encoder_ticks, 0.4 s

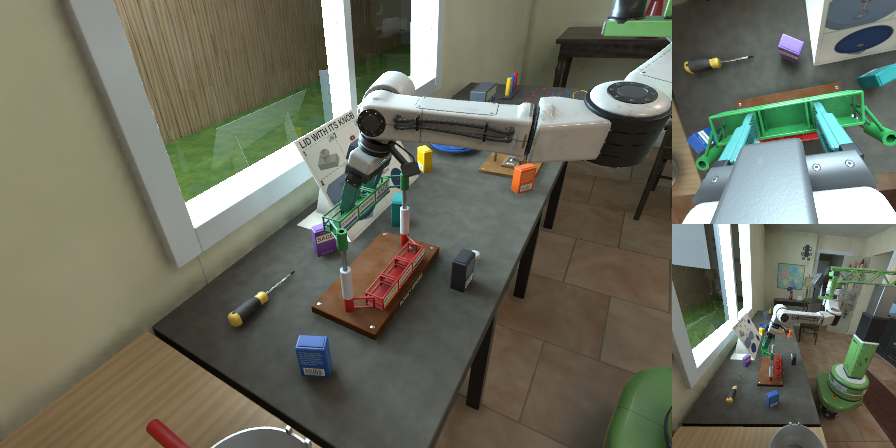R joints -87 80 82 68 -82 -74 12, 786 460 216, 35 5 -94, 14 -99 0, 78. Torso joints 462. Base. Camera 302 997 622, 61 -58 -54, -73 -67 -10
1062,2962,2976,2822,1113,1209,2187,78,462,0,0,2048

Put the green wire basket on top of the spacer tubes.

1061,2960,2986,2822,1112,1218,2188,68,460,0,0,2048
